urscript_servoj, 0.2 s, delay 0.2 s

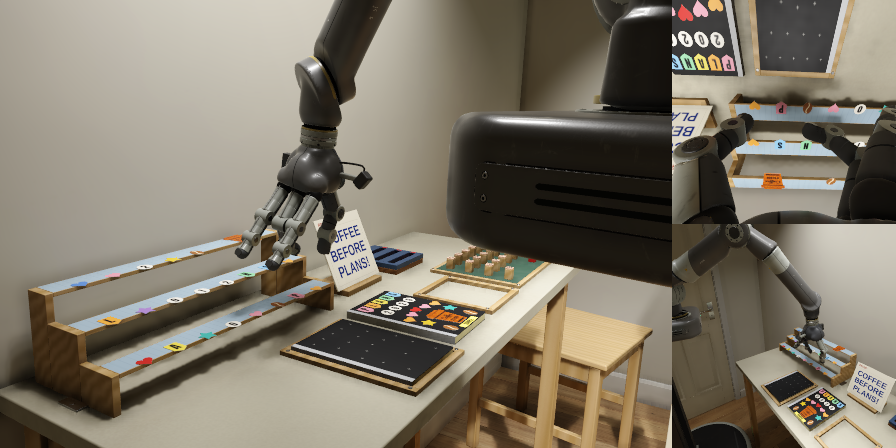R joints 28 53 11 89 -19 38 -124, 661 -206 145, 12 2 -99, -16 99 0, 64, tips 0 -54 176, 30 123 158, 0 33 161, -30 125 157. Torso joints 910. Base. Camera -62 492 399, 67 -71 -21, -73 -69 2
servoj([0.4941, 0.9184, 0.1911, 1.5581, -0.3317, 0.6695, -2.1583])
rq_move(148)
set_thumb([0.000, -0.054, 0.176])
set_index([0.030, 0.123, 0.158])
set_middle([0.000, 0.033, 0.161])
set_ring([-0.030, 0.125, 0.157])
set_torso([0.910])
set_base([0.000, 0.000, 0.0000])

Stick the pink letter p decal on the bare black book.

servoj([0.5005, 0.9995, 0.1922, 1.5280, -0.3302, 0.5909, -2.1469])
rq_move(193)
set_thumb([0.000, -0.035, 0.159])
set_index([0.030, 0.125, 0.157])
set_middle([0.000, 0.023, 0.160])
